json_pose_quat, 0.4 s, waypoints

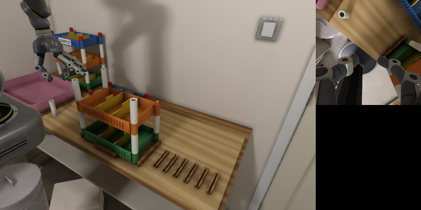R 420 261 1072, 3 -5 -100, 64 -77 5, 37, tips 0 -31 176, 30 124 157, 0 29 178, -30 124 157. Camera -60 -571 1422, 74 45 -50, 53 -85 3
{"arm": {"position": [0.420, 0.261, 1.072], "rotation": [0.027, 0.940, 0.340, 0.007], "gripper": 0.037, "thumb": [0.000, -0.031, 0.176], "index": [0.030, 0.124, 0.157], "middle": [0.000, 0.029, 0.178], "ring": [-0.030, 0.124, 0.157]}}

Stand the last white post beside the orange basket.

{"arm": {"position": [0.428, 0.371, 0.961], "rotation": [0.025, 0.940, 0.341, 0.012]}}
